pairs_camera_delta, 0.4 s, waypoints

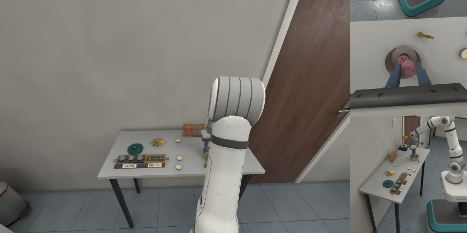R 197 183 759, -1 86 52, -100 4 -8, 33. Camera 625, 0 -85 -52

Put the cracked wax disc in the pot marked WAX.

position x=+13 y=+4 z=+3 rotation rx=-0.1 ry=+1.2 rz=+0.5 grip=-3
